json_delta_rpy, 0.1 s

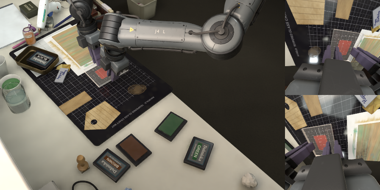R 430 -100 77, 0 24 -97, -2 -97 -24, 15. L 431 -7 76, 0 -24 -97, -1 -97 24, 15. Base. Camera 830 668 884, -40 -51 -76, -77 63 -2

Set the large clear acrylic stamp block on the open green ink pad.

{"right": {"grip": 0.14}, "left": {"grip": 0.13}, "base": {"forward": -4.4, "left": 26.9, "turn_left": -0.1}}
